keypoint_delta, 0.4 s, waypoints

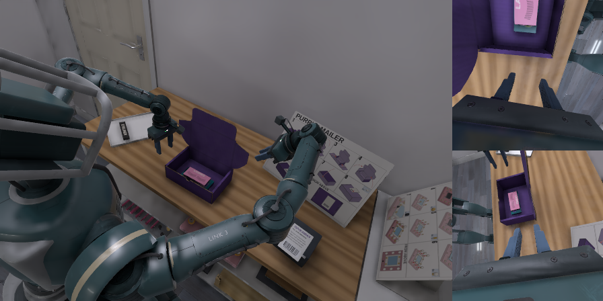R 186 581 616, -54 77 34, 53 0 85, 26. L -185 706 748, 1 100 0, -64 1 -77, 50. Base. Camera 821, 7 68 73, 99 -10 0

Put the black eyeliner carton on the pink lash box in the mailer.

R500500500 L422504558493501506506501494 B500500500
